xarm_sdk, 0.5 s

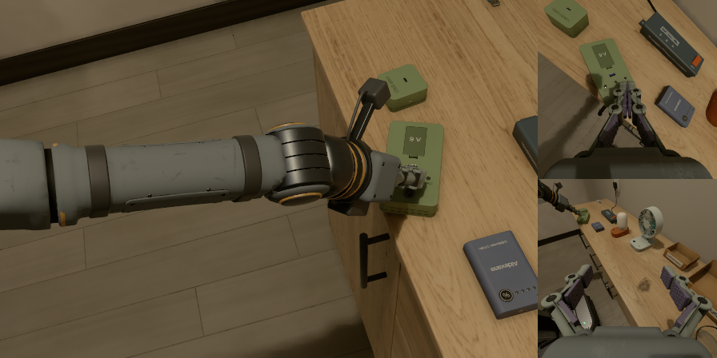R 470 -318 221, 48 79 -37, 84 -53 -4, 106. L 499 371 71, 65 24 -72, 60 -75 29, 0. Camera 309 -20 703, 3 57 -82, 96 -23 -13
right.set_servo_cartesian([470.3, -318.0, 221.3, -174.3, -68.0, 52.4])
right.set_gripper_position(850)
left.set_servo_cartesian([499.2, 371.1, 71.0, 158.2, -38.9, 52.7])
left.set_gripper_position(0)

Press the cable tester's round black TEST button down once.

right.set_servo_cartesian([470.3, -318.0, 221.3, -174.4, -68.1, 52.5])
left.set_servo_cartesian([500.7, 371.2, 58.0, 158.2, -38.8, 52.8])
left.set_gripper_position(2)
